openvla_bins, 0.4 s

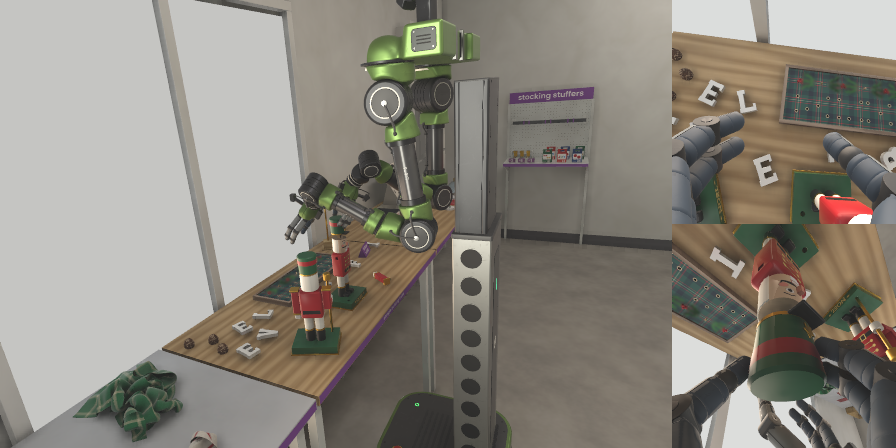R 8 -10 1503, -34 94 5, 45 21 -87, 50, tips 0 -33 145, 12 33 146, -12 34 146. L -135 36 1455, -44 75 50, 45 -30 84, 65, tips 0 42 145, 12 -41 147, -12 -41 147. Base. Camera 1597, -9 -95 -30

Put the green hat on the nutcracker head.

129 136 130 128 128 127 71 128 128 128 128 128 128 128 128 128 128 128 128 128 128 128 134 128 128 128 128 128 128 128 128 128 128 128 128
